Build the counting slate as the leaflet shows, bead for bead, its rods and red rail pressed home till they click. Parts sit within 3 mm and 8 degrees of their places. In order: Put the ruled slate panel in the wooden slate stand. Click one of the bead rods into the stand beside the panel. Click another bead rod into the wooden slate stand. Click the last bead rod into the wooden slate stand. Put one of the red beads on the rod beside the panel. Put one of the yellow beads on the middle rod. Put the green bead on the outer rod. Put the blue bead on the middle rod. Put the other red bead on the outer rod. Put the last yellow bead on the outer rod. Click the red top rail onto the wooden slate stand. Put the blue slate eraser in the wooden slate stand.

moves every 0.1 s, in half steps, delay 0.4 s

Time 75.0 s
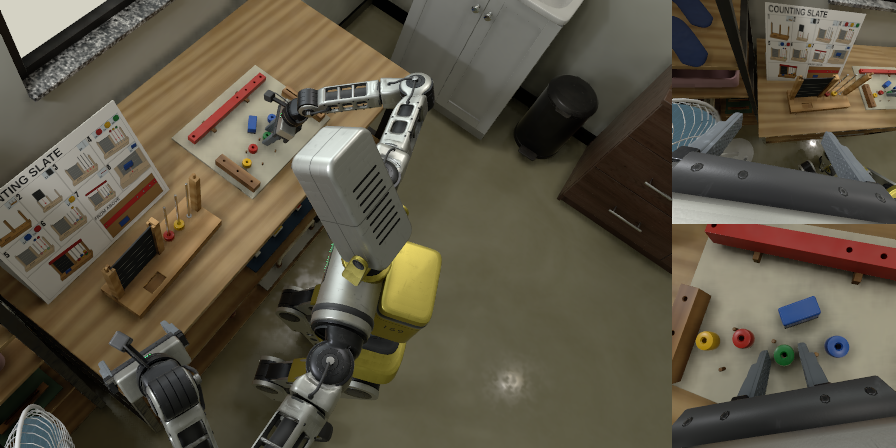C562 R516855495455589506512500599026e607777486 L460765314459577550577500563110e510776246

R500484500
R498466498
R492442488500496500500
R483428476500490500500
R469430455500480500500
R456440436500474500500
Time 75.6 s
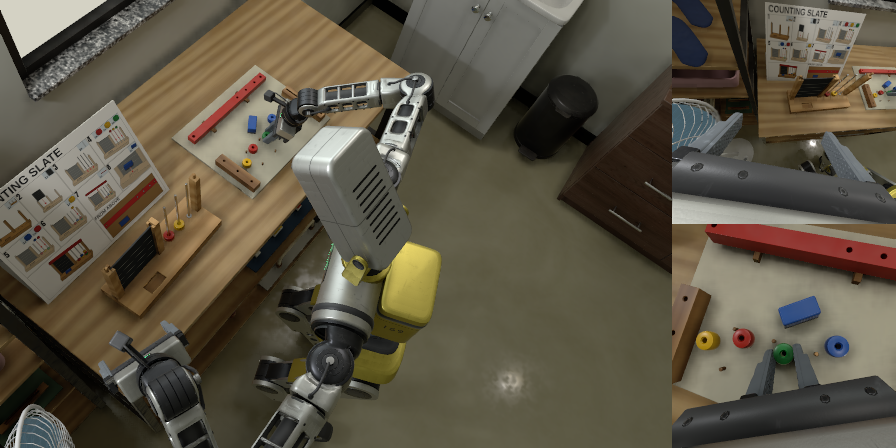C562 R516854495455589505512500599026e607777485 L460765314459577550577500563110e510776246

R448444426500470500500
R449442424500470500500
R449442424500470500500
R450444424498468500500
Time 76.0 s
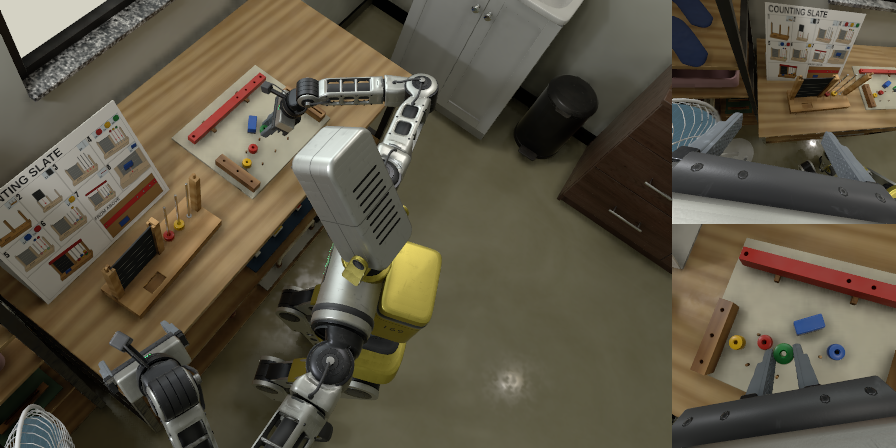C562 R513840489455589502504500600026e608777485 L460765314459577550577500563110e510776246

R450444426498468500500
R450442426500470502500
R450442424500470502500
R450444424500470500500e418474501 Le498500500
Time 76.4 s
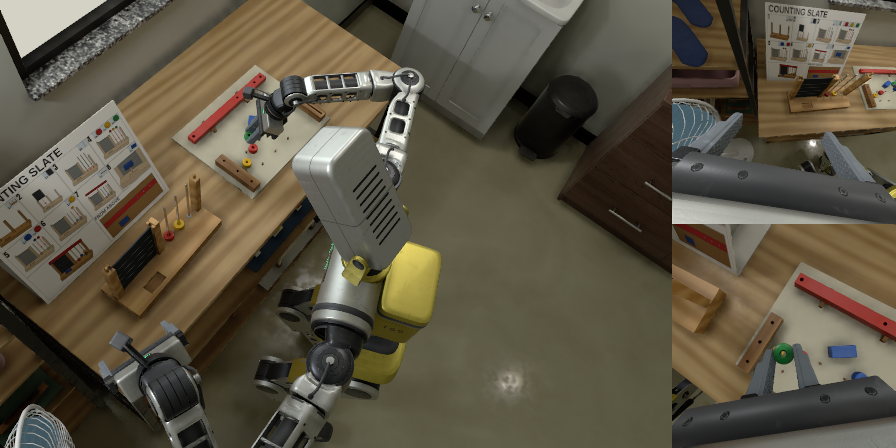C562 R502828474455589493482499598026e598777489 L460765314459577550577500563110e510776246

R450446426500470500500e417470497
R449446424500470500500e412468490
R449454422500468500500
R447458419500468500500
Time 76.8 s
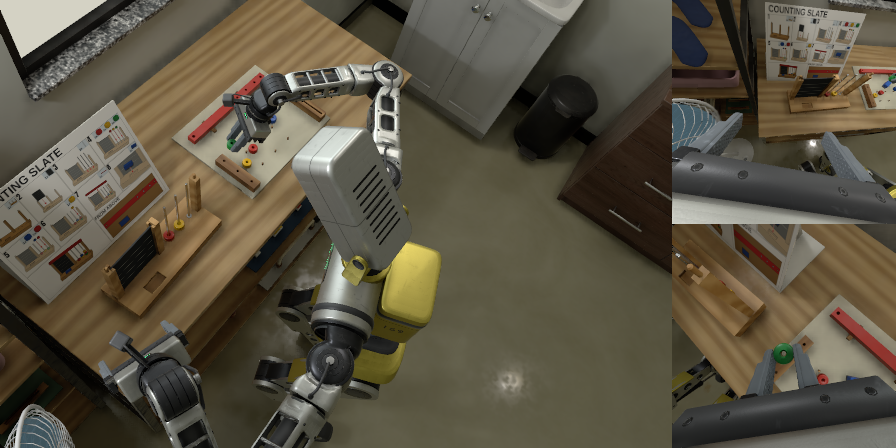C562 R492816458458589482460500592026e582775491 L460765314459577550577500563110e510776246

R446470417500470500500
R446480417498472502500
R457500434498478502500
R472514457500484500500
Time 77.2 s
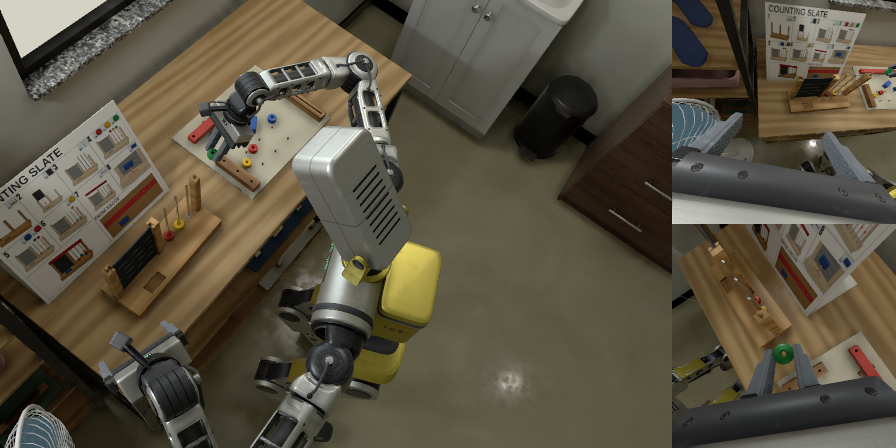C562 R481805441464589474441499580026e563769489 L460765314459577550577500563110e509777247

R486518481
R495516495
R500510500
hold
